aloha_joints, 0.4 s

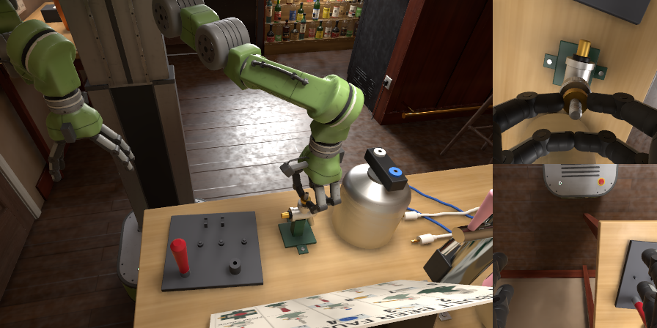R joints -31 -46 84 76 117 151 58, 343 -39 197, 0 0 -100, 0 100 0, 126, tips 18 -74 147, 18 74 147, -18 74 147, -18 -74 147. L joints 30 -9 77 26 39 -116 18, 469 426 122, 0 0 -100, -98 -18 0, 17, tips 19 16 130, 18 -17 130, -18 -7 126, -18 6 126. Torso joints 818. Base. Camera 888 188 644, -73 15 -67, 20 98 0
[0.531, -0.156, 1.346, 0.452, 0.674, -2.017, 0.318, 0.13, 0.019, 0.016, 0.130, 0.018, -0.017, 0.130, -0.018, -0.007, 0.126, -0.018, 0.006, 0.126, -0.542, -0.803, 1.471, 1.321, 2.046, 2.638, 1.017, 1.00, 0.018, -0.074, 0.147, 0.018, 0.074, 0.147, -0.018, 0.074, 0.147, -0.018, -0.074, 0.147, 0.818, 0.000, 0.000, 0.000]

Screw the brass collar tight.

[0.507, -0.081, 1.215, 0.544, 0.703, -2.068, -0.543, 0.01, 0.019, 0.003, 0.125, 0.017, 0.002, 0.122, -0.018, 0.001, 0.123, -0.018, -0.001, 0.123, -0.542, -0.802, 1.471, 1.319, 2.046, 2.638, 1.017, 1.00, 0.018, -0.074, 0.147, 0.018, 0.074, 0.147, -0.018, 0.074, 0.147, -0.018, -0.074, 0.147, 0.818, 0.000, 0.000, 0.000]
